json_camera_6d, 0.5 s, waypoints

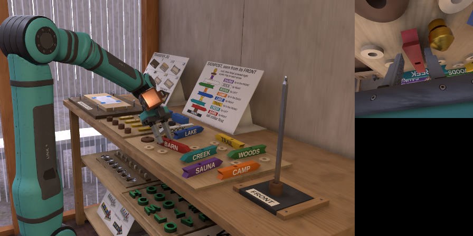R -45 80 1382, 39 90 -20, 73 -17 67, 38. Camera 1288, 1 -97 -26
{"arm": {"position": [-0.045, 0.080, 1.382], "rotation": [-0.567, 0.404, 0.718, 0.726, -0.167, 0.667], "gripper": 0.038}}

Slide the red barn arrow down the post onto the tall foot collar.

{"arm": {"position": [-0.040, 0.053, 1.370], "rotation": [-0.567, 0.404, 0.718, 0.726, -0.167, 0.667], "gripper": 0.000}}
